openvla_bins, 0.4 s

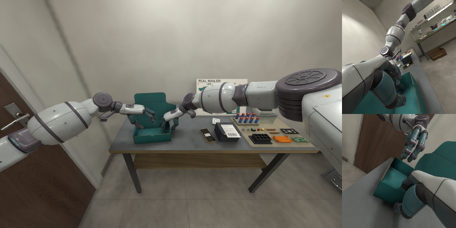R -15 106 786, -12 82 57, -99 -10 -7, 18, tips 22 42 151, 30 78 153, 6 82 153. L -144 60 673, 39 71 59, -89 44 6, 49, tips 22 -23 153, 30 -93 154, 6 -93 154. Base. Head 0 34. Camera 559, 0 -83 -56

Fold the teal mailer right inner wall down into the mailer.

131 127 127 128 129 124 0 128 133 127 128 124 127 128 125 128 178 137 136 135 153 98 105 128 128 128 128 128 128 128 128 128 128 128 128 128 128
